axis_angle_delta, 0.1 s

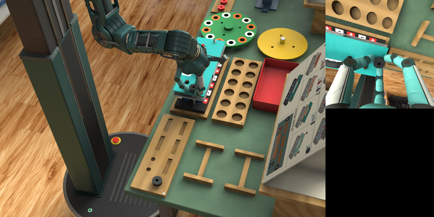R 364 -42 120, 0 0 -100, -37 -93 0, 26, tips 0 -22 153, 18 11 153, -18 11 153. Base. Camera 563 -1014 1114, -21 64 -74, 97 22 -8

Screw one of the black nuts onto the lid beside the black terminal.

position: -0.1 0.0 0.0; rotation: -0.01 -0.01 -1.00 27.4; gripper: 0.9; thumb: 0.0 1.0 -0.6; index: -1.5 -0.9 -0.8; middle: 1.5 -0.9 -0.9
base: 0.0 0.0 0.0
